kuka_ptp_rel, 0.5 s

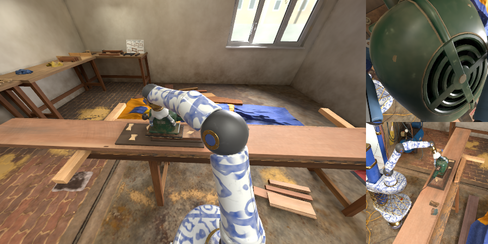R joints -20 25 23 79 -34 59 114, 586 277 227, 50 -3 -87, 40 -88 26, 140, tips 0 -78 147, 72 44 142, -63 35 148. Torso joints 354. Base. Head 1 39. Camera 26 153 660, 77 2 -63, 2 -100 0

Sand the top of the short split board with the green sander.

PTP_REL {A1 3.69, A2 -3.31, A3 -0.25, A4 4.47, A5 2.17, A6 -2.75, A7 -2.99}
GRIP(125.3)
SET_middle({middle_x 1.0, middle_y -0.1, middle_z -0.3})
SET_base({forward 0.2, left 0.7, turn_left 0.22})
